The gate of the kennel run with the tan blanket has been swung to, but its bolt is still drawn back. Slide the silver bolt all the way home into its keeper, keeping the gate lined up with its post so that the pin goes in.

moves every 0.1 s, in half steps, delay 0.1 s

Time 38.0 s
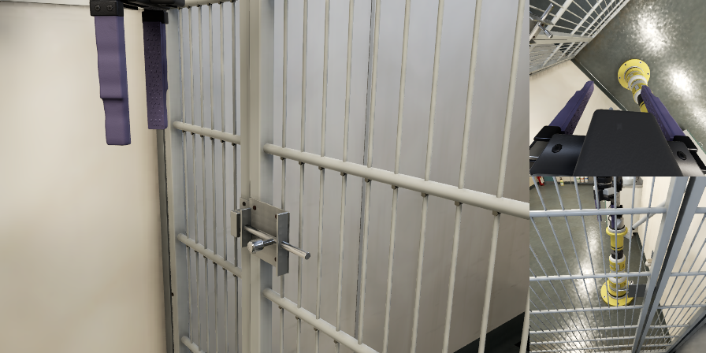C514 R471519360500600500487500401080e407456325

hold
R503504511501494496500
R509512527503488489500
R515518541505480482500
R516522551505476479500
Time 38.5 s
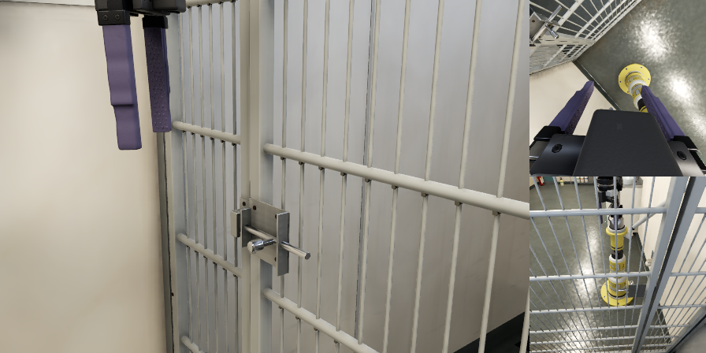C514 R472521364506600502493502400080e406456326

R517522556506474477500
R519524557508472476500
R519524557508472476500
R517524555506474477500
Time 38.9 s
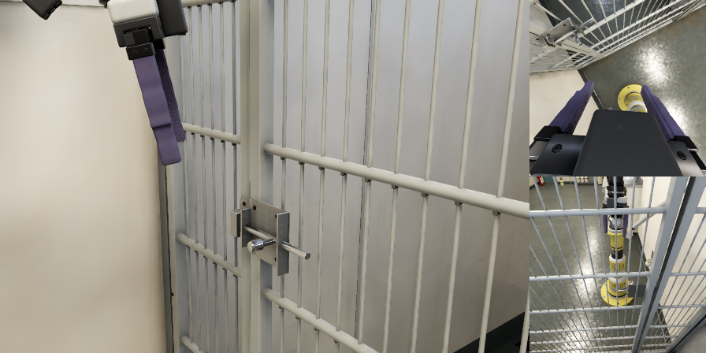C514 R476526377522597509515506401080e404456328

R517524555506474477500
R519524557508472476500
R519524557508472476500
R519526554506474477500
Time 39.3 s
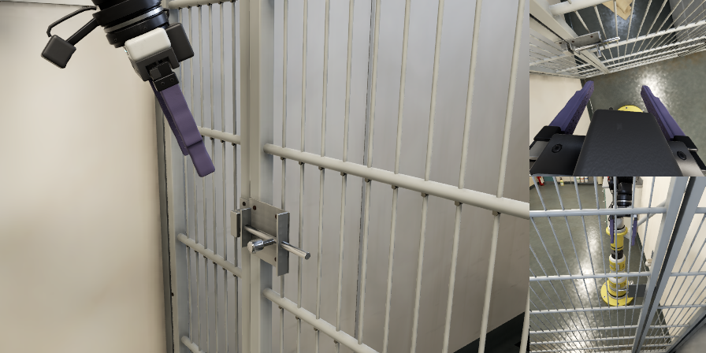C514 R480531389536591520536506407080e404457330

R520528553506474477500
R522528551508472476500
R520528544507476479500
R518524533506482483500
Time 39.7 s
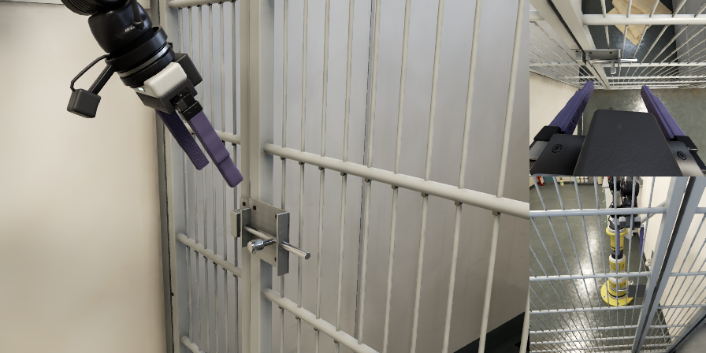C514 R485537401546583533555502417080e406459334

R511516520503488489500
R504506507
hold
hold
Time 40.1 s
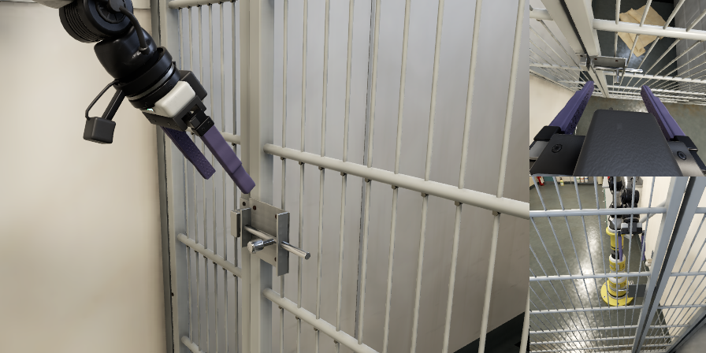C514 R487540405549579538561500421080e408461336

R508530506500500500490
R518564513500500500479
R527584519
R531584523500500500468
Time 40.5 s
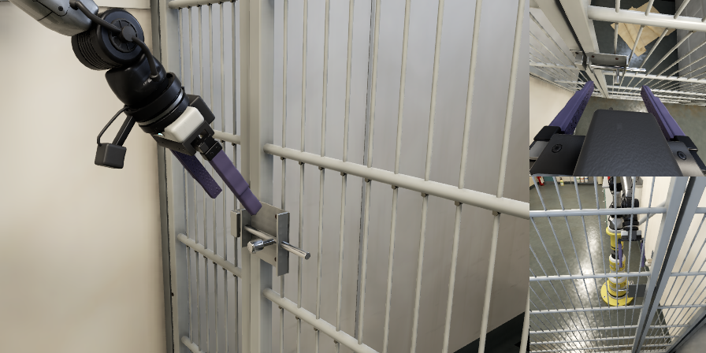C514 R489550407549579537561500421080e411464339

R529574522
R527558519500500500466
R520538515
R513524510
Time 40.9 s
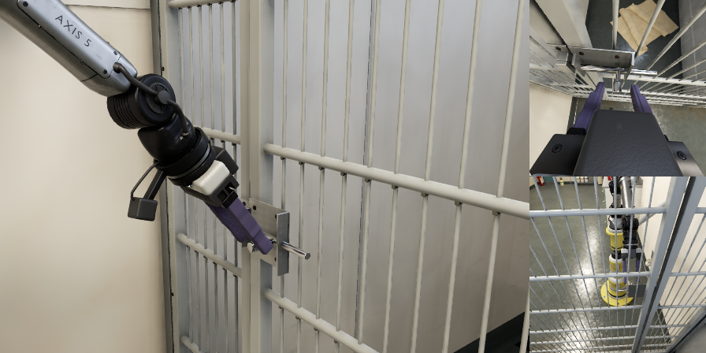C514 R496565411548579537561500421038e421472347

R506510506
R501502501
hold
R500500500500500500462
hold
